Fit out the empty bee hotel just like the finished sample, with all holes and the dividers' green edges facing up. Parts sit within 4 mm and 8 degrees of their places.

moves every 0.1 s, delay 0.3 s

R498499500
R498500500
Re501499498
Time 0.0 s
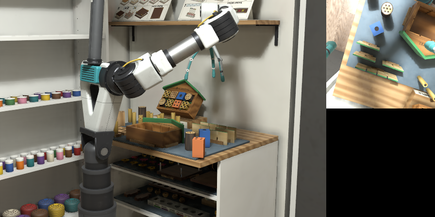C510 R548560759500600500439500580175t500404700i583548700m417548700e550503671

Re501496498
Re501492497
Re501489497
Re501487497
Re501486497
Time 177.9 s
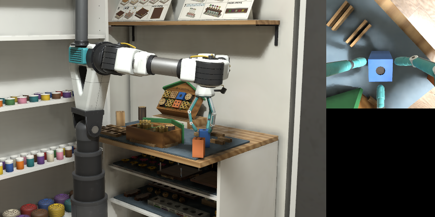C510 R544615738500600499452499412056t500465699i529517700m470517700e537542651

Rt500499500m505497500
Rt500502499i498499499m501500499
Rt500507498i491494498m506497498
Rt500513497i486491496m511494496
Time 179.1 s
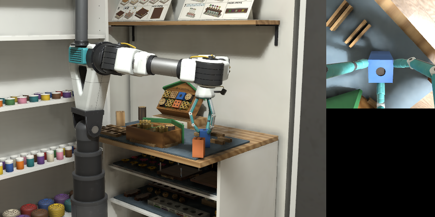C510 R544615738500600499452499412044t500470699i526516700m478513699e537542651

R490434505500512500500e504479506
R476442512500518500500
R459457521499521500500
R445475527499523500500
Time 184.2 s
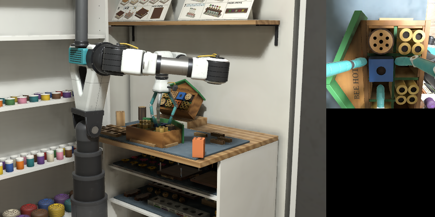C510 R496611762499600499404498471059t500464699i532518700m469518699e548543692

R484490566505495501500t500504500i495497499m504498500
R483496573505495501500t500501500i498499500m501499500
R483498575506495500500
R483498575506495500500t500499500
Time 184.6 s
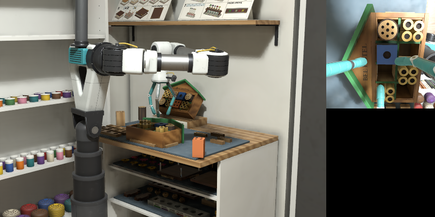C510 R494601773498600502405499468057t500465699i531518700m470517699e548538705

R482499575506494501500
R483499575506494501500
R483499575507494501500
R483499575507495501500
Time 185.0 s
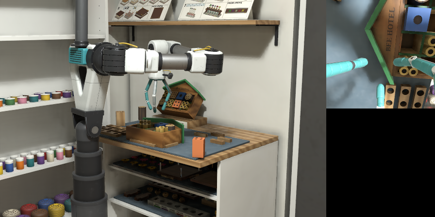C510 R489601797497600507407500463055t500466699i529517700m470517699e544539725

R483499575507495501500
R483499575507495501500
R483499575507494500500
R483499575507494500500
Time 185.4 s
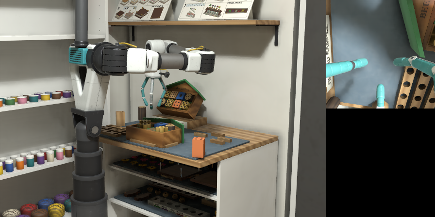C510 R483601821495599512410501457055t500466699i529517700m470517699e536540742

R483500575507495500500
R483500575507495501500
R483500575507495501500
R483502574507495501500
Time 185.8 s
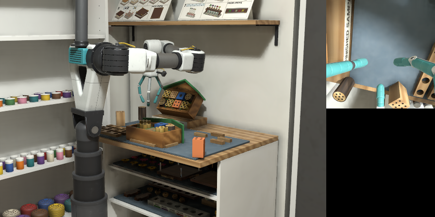C510 R478600845493598518413503451055t500466699i529517700m470517699e526540757

R484508570507495500500
R486515563507495500500
R489519546
R493520528504497500500
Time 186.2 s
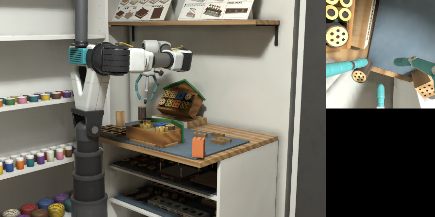C510 R473601869490597523415504447055t500466699i529517700m470517699e511540771

R497514513
R499508505
hold
hold
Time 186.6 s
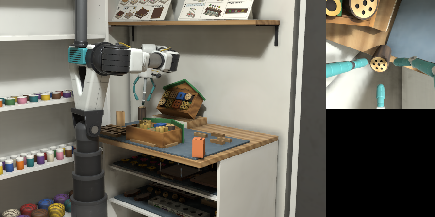C510 R469606884489596527418506443055t500466699i529517700m470517699e501543778

hold
hold
hold
hold
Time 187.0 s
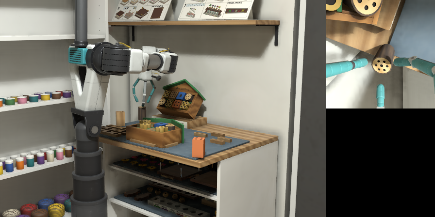C510 R469608885489595528418507443055t500466699i529517700m470517699e501543778

R500499498
hold
hold
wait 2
R497502501
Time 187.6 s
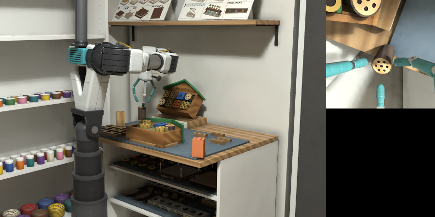C510 R469608884489595528418507443055t500466699i529517700m470517699e501543777

R496507503501500500500
R495516505
R496522505
R497522503
R497518501t500502500i498498500m502499500
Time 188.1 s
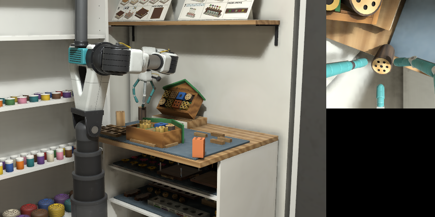C510 R469610885488595529418507443055t500466699i529517700m470517699e501545778

R498511500t500505500i496497500m504498500
R499506499i496497500
Rt500505500i495498500m504498500
Rt500505500i495498500m504498500
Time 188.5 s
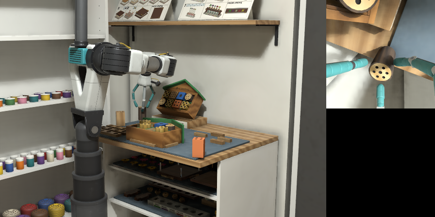C510 R468616886488595529418507443051t500468699i527516700m472516699e499548778

Ri499500500
Rt500502499i496497499
Rt500506498i490493497m509495497
Rt500511497i484490495m515491496
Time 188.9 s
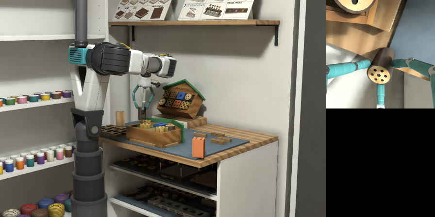C510 R468617886488595529418507443044t500473700i524515700m475515700e499548778

R499498500t500512497i484490495m516491495
R499492500m515491496
R499483499
R499467497m514491496
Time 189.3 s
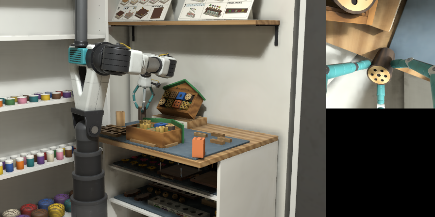C510 R468617886488595529418507443041t500473699i523514699m476514699e499548778

R499453493500499500500
R499444481500498500500
R499444467500497500500
R499454450500496500500
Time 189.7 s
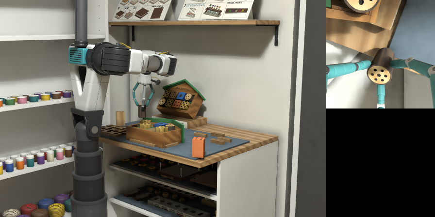C510 R468610886488595529418507443041t500473699i523514699m476514699e500544778

R499466437
R499481429499496500500
R499490425499496500500
R498497423499496501500
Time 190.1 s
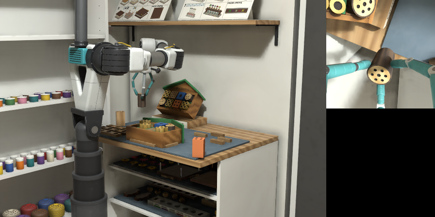C510 R468594873488595529420508441041t500473699i523514699m476514699e512538770

R498499423499496501500
R498500423499496501500
R498500424498496500500
R497501424498496500500
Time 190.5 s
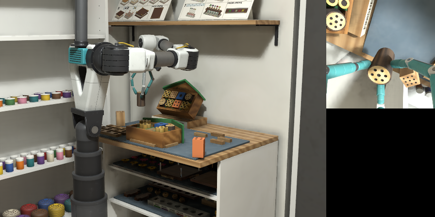C510 R468592850487595529422508438041t500473699i523514699m476514699e527538756

R497501424498496500500
R497501425499496500500
R497500425499496500500
R497500425
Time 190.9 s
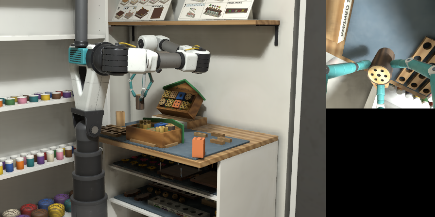C510 R468592826486595528425508434041t500473699i523514699m476514699e537539740

R497500425499497500500
R498500425499496500500
R498500425499496500500
R498501428498496500500
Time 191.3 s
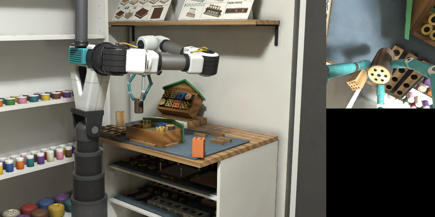C510 R468592802485595528427508432041t500473699i523514699m476514699e544541724

R497502434498497500500
R497504449499497500500
R497506465499498500500
R498505482
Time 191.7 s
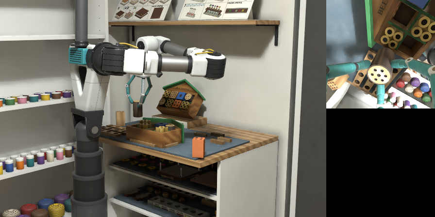C510 R468593779484595527430508429041t500473699i523514699m476514699e548542706

hold
hold
hold
hold
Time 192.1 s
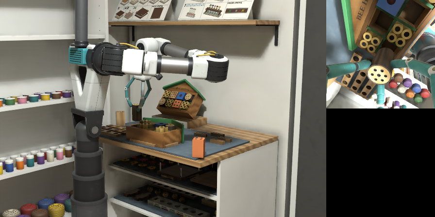C510 R468595770483595527431508428041t500473699i523514699m476514699e548543698

hold
hold
R498499501
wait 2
R498501501
R498503501
R498505501499500500500
R499506500
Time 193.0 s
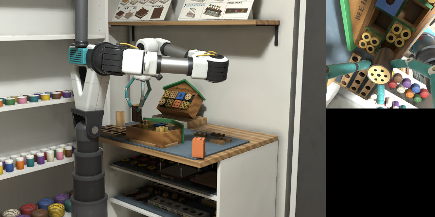C510 R468595770483595526431508428041t500473699i523514699m476514699e548543698

R499507500
R499507500499500499500i485489495m514490495
R499507500
R499507501499500499500
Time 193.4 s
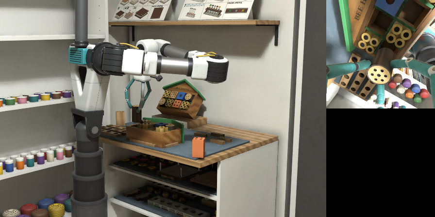C510 R468596770483595526431507428041t500473699i523514699m476514699e548545698

R499507501
R498506500
R498506500
R498506500
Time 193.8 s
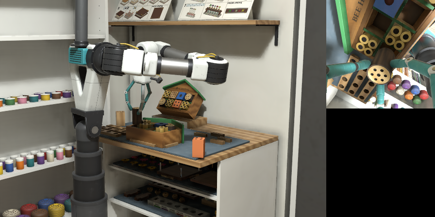C510 R468599770484595525431507428041t500473699i523513699m477513699e548546699

R499506500
R499504500
hold
hold
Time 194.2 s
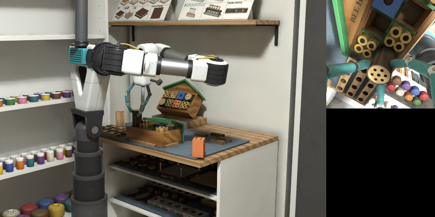C510 R468601770484596524431507428041t500473699i523513699m477513699e548547699

hold
R498506501
R498514501e499505493
R498524500
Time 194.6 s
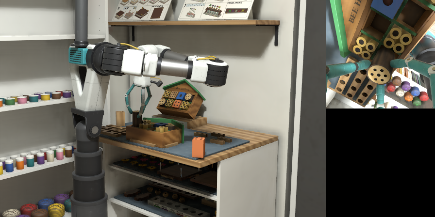C510 R468602770484596525431507428041t500473699i523513699m477513699e548548698

R498530500
R499529499
R499523500t500509498i488493496m510493497
R499514500500500500500t500503499i496497499m503498499
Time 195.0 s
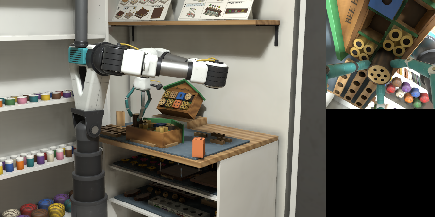C510 R468608770484596524431507428041t500473699i523513699m477513699e547551697

R499508501t500499500i502499500m501501500
R499505501t500499500i504500501m500501500
R499505501t500498500i505500502m500501500
Rt500497500i506501502m499501500
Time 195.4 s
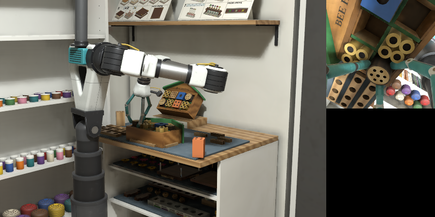C510 R468614770484596524431507428042t500472699i521514698m474513699e547554696

hold
Ri508502503
Rt500497501i509502504
Ri510502504
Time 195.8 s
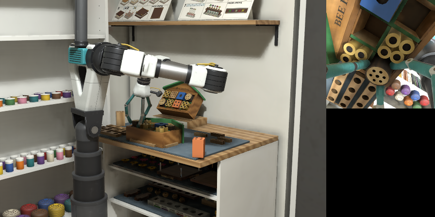C510 R468614770484596524432507427043t500471698i521513697m474515699e547554696

Ri511503504
Rt500497501i513503505
Rt500496501i514504505
Ri515504505
Ri516505505
Rt500496500i517505505
Ri519505505
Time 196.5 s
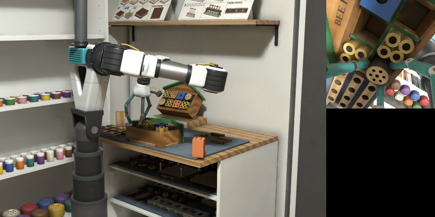C510 R468614770484596524431506427044t500470699i521513698m473515699e547554696

Ri520506505
Ri521506505
Rt500496501i522507506
Ri523507506
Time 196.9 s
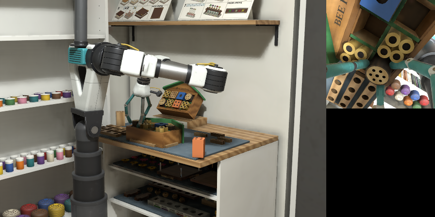C510 R468614770484596524431506427044t500470699i521513698m473515699e547554696

Rt500495501i524507506
Ri525508505
Ri526508505
Ri527509505
Ri528509504
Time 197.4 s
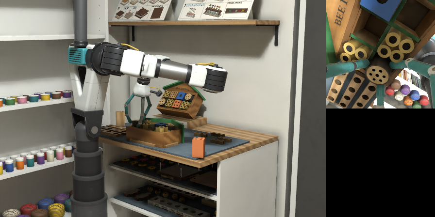C510 R468614770484596524431506428045t500469699i522513699m473515699e547554696

Ri529509504
Ri530510504
Ri531510504
Rt500495500i532510504
Ri533511504
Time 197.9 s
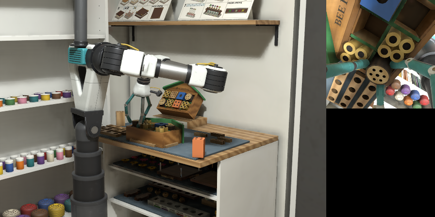C510 R468614770484596524431506428045t500470699i522513698m473515699e547554696

Ri533511504
Ri534511504
Rt500495501
Ri535511503
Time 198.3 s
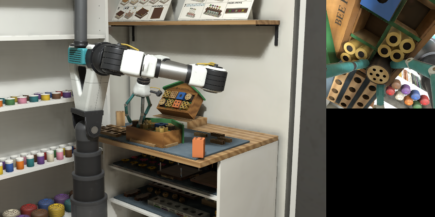C510 R468613770484596524431506428045t500470698i522513699m473515699e547554696

Ri536511503
hold
Ri537512503
hold
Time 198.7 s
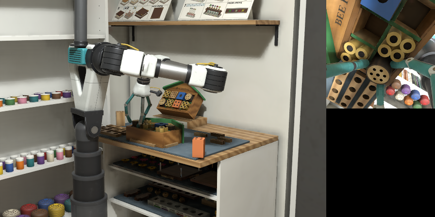C510 R468613770484596524431506428046t500470698i523514698m473515699e547554696

Rt500495502
Ri538512503
Rt500494502
Ri539512502
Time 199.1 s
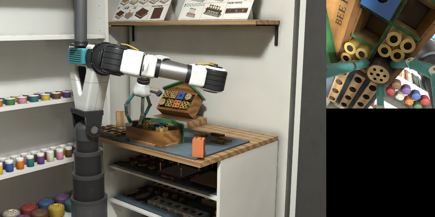C510 R468613770484596524431506428045t500470699i523514699m473515699e547554696

Rt500494501
hold
Ri540512502
Rt500493501
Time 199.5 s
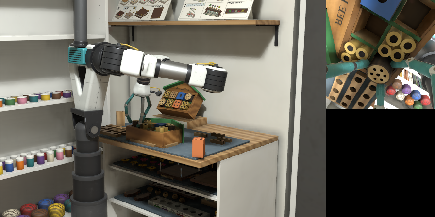C510 R468613770484596525431507428046t500470699i523514698m473515699e547554696

hold
Ri541512502
hold
Rt500493501
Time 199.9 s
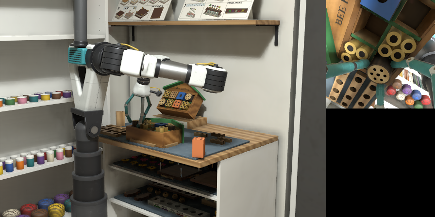C510 R468613770484596525431507428046t500470699i524514698m473515699e547554696

R500505500
R500499500i542512502
R500490500
R501473500t500493501
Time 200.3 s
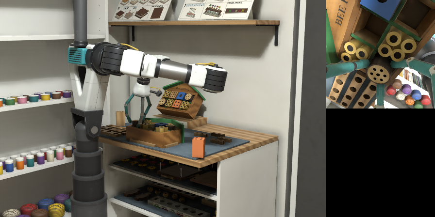C510 R468613770484596525431507428046t500470699i524514698m473515699e547554696

R503460497i535511501
R513459485499499499500t500499500i514504499
R524467471497500498500t500500499i506511497m496503500
R536480459496500497500t500505498i489504499m502499499
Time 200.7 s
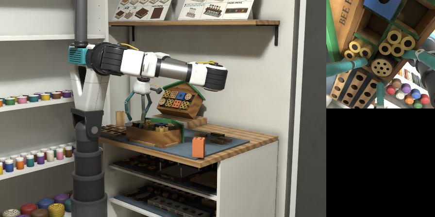C510 R468607770484596524431506428077t500463700i562525701m473515699e547550697

R543490452495500497500t500510498i480498500m509495498e488485414
R546495449495500497500t500498501i494501501m495503501
R547498448495500497500i498500500
R547499449494500497500t500492501i497499499
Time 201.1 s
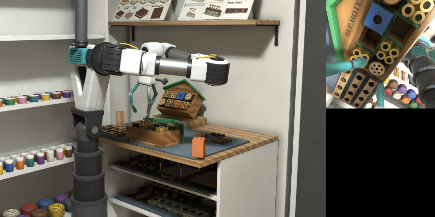C510 R479599760486597521431506428069t500468698i554530699m475514698e547544680

R547499449494500496500i491495499m497502500
R547499449494500496500i489494500
R547499448494500496500i489494501
R548499447494500496500i489494500
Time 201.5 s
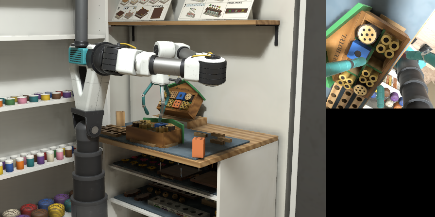C510 R494599743489598516431504428075t500462699i548528699m467519700e538541652

R548498448494500496500t500502500i499499500m503499500
R548499448495500496500t500507499i495497499m509495498
R548499448495500496500t500500501i498498500m499500500
R548499448495500496500t500498500i495497500m497502500
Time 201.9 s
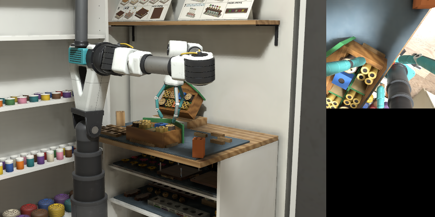C510 R510599726493599510431503427066t500462699i536521699m468519700e525537632

R546501450494500496500
R539513457494501496500
R530525467495501496500e480498485
R518529479496500497500
